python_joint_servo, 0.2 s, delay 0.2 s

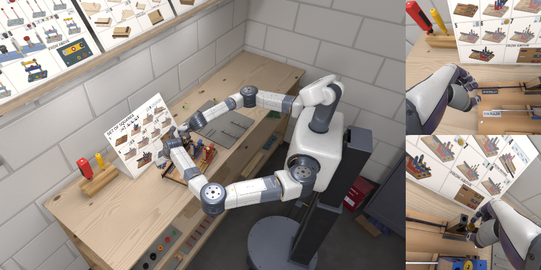R joints 81 14 -90 70 46 -79 83, 697 -63 92, 0 0 -100, 93 -37 0, 11, tips 15 29 124, 16 65 125, 7 44 69, -9 40 61, -21 39 55. L joints 86 36 -87 77 76 -62 67, 690 152 148, -13 -40 -91, -94 -25 24, 18, tips 15 -31 124, 21 -64 125, 4 -63 125, -12 -64 122, -27 -66 110. Torso joints 728. Base. Camera 172 970 1253, 26 -67 -70, -93 -36 -1
right.servo_j([1.420, 0.252, -1.576, 1.225, 0.802, -1.372, 1.449])
right.gripper.move(0.011)
right.move_thumb(0.015, 0.029, 0.124)
right.move_index(0.016, 0.065, 0.125)
right.move_middle(0.007, 0.044, 0.069)
right.move_ring(-0.009, 0.040, 0.061)
right.move_little(-0.021, 0.039, 0.055)
left.servo_j([1.501, 0.631, -1.525, 1.336, 1.322, -1.084, 1.172])
left.gripper.move(0.018)
left.move_thumb(0.015, -0.031, 0.124)
left.move_index(0.021, -0.064, 0.125)
left.move_middle(0.004, -0.063, 0.125)
left.move_ring(-0.012, -0.064, 0.122)
left.move_little(-0.027, -0.066, 0.110)
torso.move(0.728)
base.move(0.000, 0.000, 0.000)

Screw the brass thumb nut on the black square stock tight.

right.servo_j([1.425, 0.425, -1.576, 1.264, 1.174, -0.883, 0.495])
right.gripper.move(0.013)
right.move_thumb(0.015, 0.027, 0.124)
right.move_index(0.016, 0.066, 0.125)
right.move_middle(0.007, 0.044, 0.071)
right.move_ring(-0.009, 0.040, 0.063)
right.move_little(-0.021, 0.039, 0.057)
left.servo_j([1.500, 0.630, -1.525, 1.334, 1.322, -1.084, 1.172])
